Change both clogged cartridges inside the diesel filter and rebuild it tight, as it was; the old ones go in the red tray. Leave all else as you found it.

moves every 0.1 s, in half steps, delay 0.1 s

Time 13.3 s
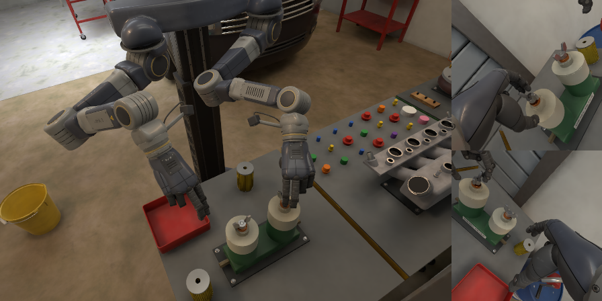C545 R468628346500600500562500422096t515488623i524605624m506606625r490540566l479539560e386608395 L531640353498597476508524597051t515486624i524421625m507418626r490460566l479461560e483614442

L528498540m499502500e499502502
L510498547i498503500m500502499e487500512
L486496544i498505500
L468496535i499506500m500501500
L456498526i500507500
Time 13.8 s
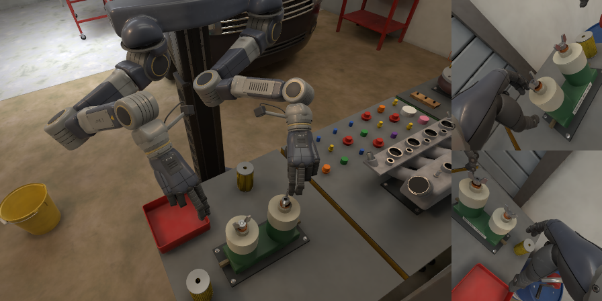C545 R468628346500600500562500422096t515488623i524605624m506606625r490540566l479539560e386608395 L533639362498597475507525597052t515486624i523418625m507420625r490460566l479461560e481615444

L449498515
L446498495
L452498475i501499500e486494514
L471500459i501498500e501488492
L499502452i500497500e517488472
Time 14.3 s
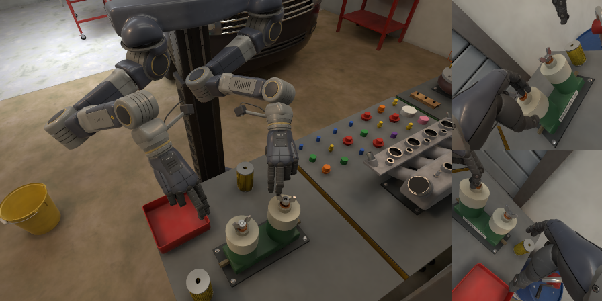C545 R468628347500600500562500422096t515488623i524605624m506606625r490540566l479539560e386608396 L520639361498597475507525597048t515486624i523423625m506422625r490460566l479461560e475616452

L524502460i500498500m501498500e526490465
L537500471e528492466
L546498485m500497500e529494468
L552498498e528496472
L553498513e522500481
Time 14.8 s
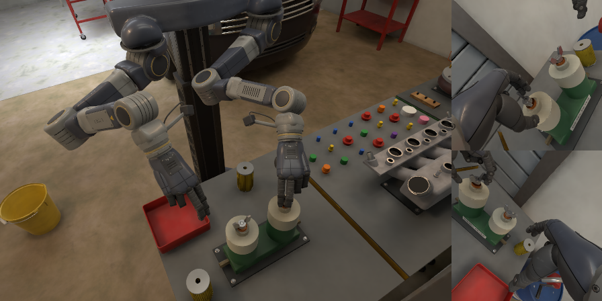C545 R468628346500600500562500422096t515488623i524605624m506606625r490540566l479539560e386608395 L528639352498597476508524597050t515486624i524421625m507420625r490460566l479461560e481613444

L545500523m499500500e515504489
L526500521
L511498511m500501500
L496498494i499504500m500502500
L490496481
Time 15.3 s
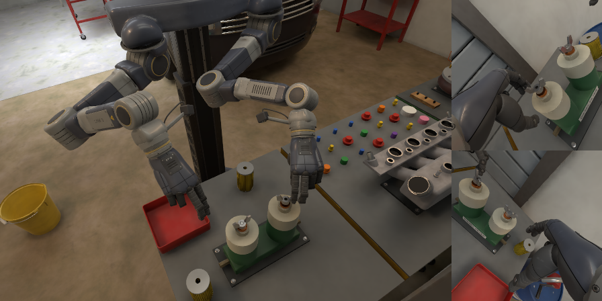C545 R468628346500600500562500422096t515488623i524605624m506606625r490540566l479539560e386608396 L535639355498597475508525597052t515486624i524418625m507419625r490460566l479461560e484614441

L492496486
hold
Li500499500
hold
L499500502t500496500i500504500m500504500
L496500494504500500500t500495500m500505500
L492500488509502499500t500495500i500505500m500505500
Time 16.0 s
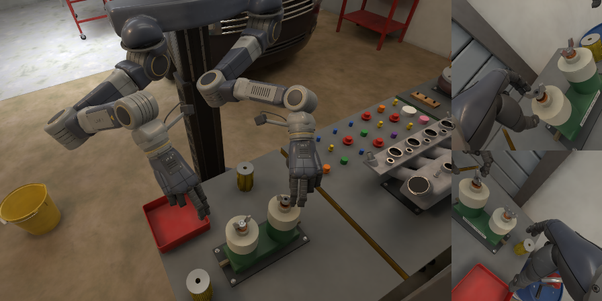C545 R468628346500600500562500422096t515488623i524605624m506606625r490540566l479539560e386608396 L533639352498597475508525597049t515485624i523422625m506422625r490460566l479461560e485613440

L489500485513504499500t500496500i500505500m500505500
L483500487520504499500t500496500i500505500m500505500
L481500493522504498500t500496500i500505500m500505500
L484500498520506497500t500496500i500505500m500505500
L489502502516504497500t500496500i500505500m500505500
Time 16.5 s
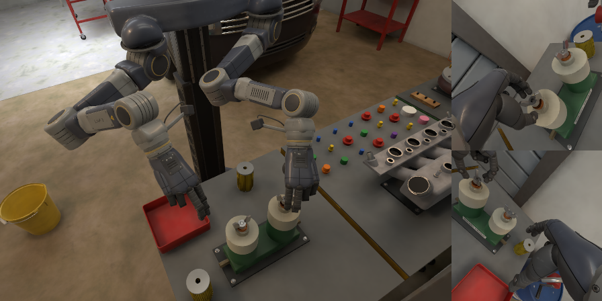C545 R468628346500600500562500422096t515488623i524605624m506606625r490540566l479539560e386608396 L530640349499600491511509599033t515478624i523430625m506430625r490460566l479461560e488609436

L494500504511502498500t500496500i500505500m500505500
L496498505506502500500t500496500i500505500m500505500
Lt499495500i500505500m500505500
Lt499495500i500505500m500505500
Lt500495500i500505500m500505500
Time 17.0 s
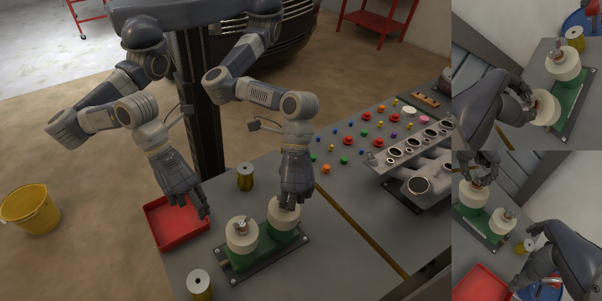C545 R468628346500600500562500422096t515488623i524605624m506606625r490540566l479539560e386608396 L528640349500600500513500599020t515472624i524438625m506438625r490460566l479461560e490607434

L501500503t500495500i500501500m500500499
Lt500499499i500502499m500502499
Lt501494498i499503498m500503498r500500499l500500499
Lt501490497i499506498m500506498r500500497l500500497
Lt501489497i499506498m499507498
Lr500500497l501500497
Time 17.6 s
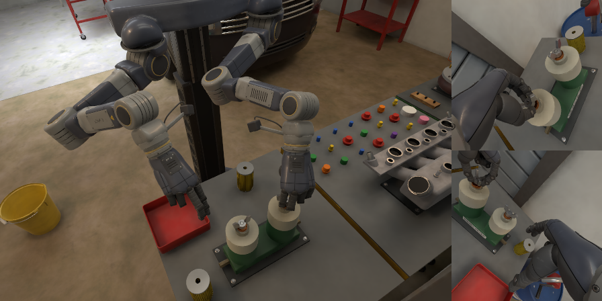C545 R468628346500600500562500422096t515488623i524605624m506606625r490540566l479539560e386608396 L528640349500600500514500599013t515468624i524441625m507440625r490460564l479461558e490607434

Lr500500497l501499498
Lm500505498l501499498
Lr500500497l500500498
hold
Lr500499497l500500498
L501496503
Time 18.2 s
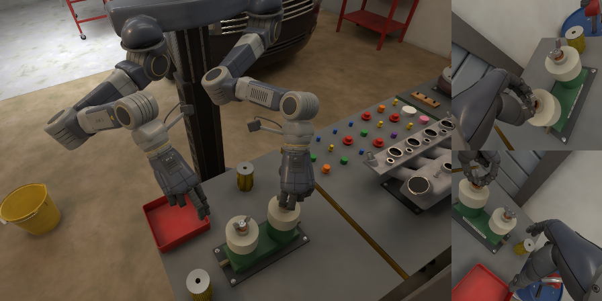C545 R468628346500600500562500422096t515488623i524605624m506606625r490540566l479539560e386608396 L528640349500600500514500599012t515468624i524441625m506441625r490460560l479460554e490607434

L501494503500494500500e496492500
L501494503500462500500r500499498l500499498e480500514
L500494504500430500500
L500494504498416499500
L503496503498412499500i499504499m500507497r499499499l500499499
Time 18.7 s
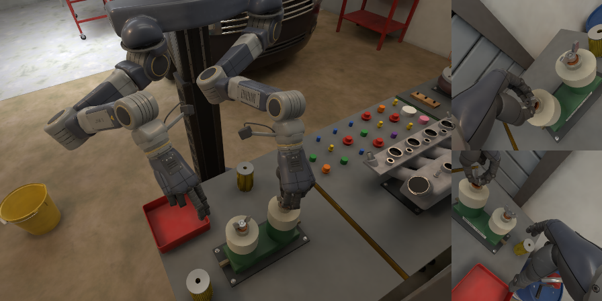C545 R468628346500600500562500422096t515488623i524605624m506606625r490540566l479539560e386608395 L527640349500600501479499598012t514468624i524441625m506439626r490458557l478459551e486608437

L503496503500412500500e496502505
L501496503500412500500
L501496503500412500500
L503494503498418499500
L503484503498448499500
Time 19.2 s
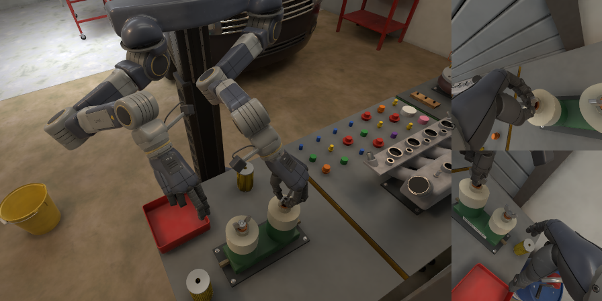C545 R468628346500600500562500422096t515488623i524605624m506606625r490540566l479539560e386608395 L528640349500600500414500551012t514468624i524442625m507440626r490458556l478458551e486609438

L504474506
L513466511499506502500
L524466515499520502500e490490503
L533476519502528501500e488496508
L540486524500534500500e488502508
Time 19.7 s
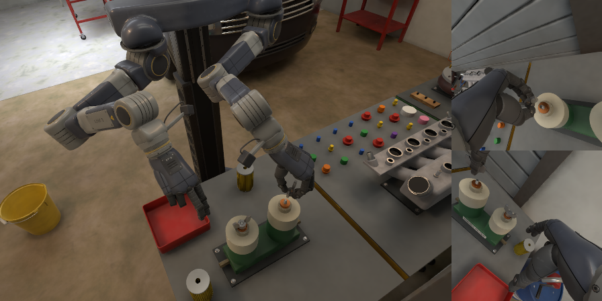C545 R468628346500600500562500422096t515488623i524605624m506606625r490540566l479539560e386608396 L531632351500600500411500546012t515468624i524442625m507440626r490458556l478458551e487605436

L544492525500536500500
R503496503 L544492525500536500500
R509488504 L544490525500536500500
R522480504 L546490526500536500500
R551488506 L546490526500536500500
